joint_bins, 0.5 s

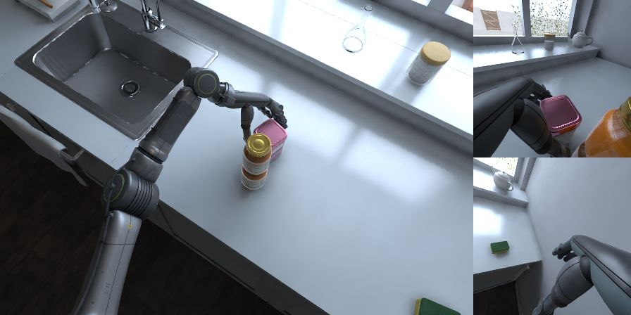R joints 115 7 42 12 -116 26, 727 30 393, 0 0 -100, 100 0 0, 114, tips 18 -13 147, 25 124 148, 5 125 149, -15 125 145, -33 123 122. L joints 39 83 40 100 -80 1, 602 818 92, 26 -56 -79, -90 -43 1, 102, tips 18 4 148, 25 -115 149, 5 -116 149, -15 -117 145, -33 -115 126. Torso joints 529. Camera 398 343 923, 11 45 -89, 98 -20 2

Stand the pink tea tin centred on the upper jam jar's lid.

128 128 128 128 128 128 255 128 128 128 128 128 128 128 128 128 128 128 128 128 128 128 128 128 128 128 128 128 193 128 120 128 128 136 128 128 135 128 128 135 128 129 136 131 128
